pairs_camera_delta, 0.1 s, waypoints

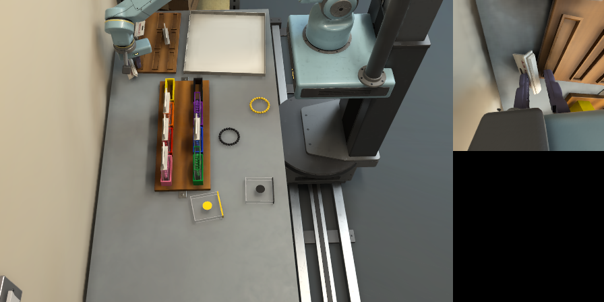R -317 -278 1651, 0 54 84, 94 -29 19, 24. Base. Camera 1281, 0 -53 -85

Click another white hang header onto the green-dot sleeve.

position x=+0 y=+1 z=+0 rotation rx=+0.5 ry=+0.1 rz=+0.4 grip=-24 | base forward=+0 left=+0 turn_left=+0.0
